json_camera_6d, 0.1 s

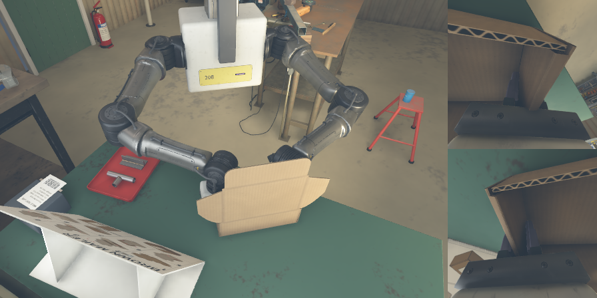R -25 177 862, -10 73 67, 97 -6 21, 16. L 203 154 903, 14 69 71, 97 -24 4, 15. Base. Camera 1605, -1 -72 -70
{"right": {"position": [-0.025, 0.177, 0.862], "rotation": [-0.196, -0.680, 0.707, 0.975, -0.058, 0.215], "gripper": 0.016}, "left": {"position": [0.203, 0.154, 0.903], "rotation": [-0.198, -0.683, 0.704, 0.971, -0.237, 0.043], "gripper": 0.015}, "base": [0.000, 0.000, 0.000]}

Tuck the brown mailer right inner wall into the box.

{"right": {"position": [-0.030, 0.191, 0.877], "rotation": [-0.193, -0.683, 0.705, 0.973, -0.041, 0.227], "gripper": 0.013}, "left": {"position": [0.204, 0.163, 0.915], "rotation": [-0.197, -0.684, 0.702, 0.970, -0.242, 0.036], "gripper": 0.013}, "base": [0.000, 0.000, 0.000]}
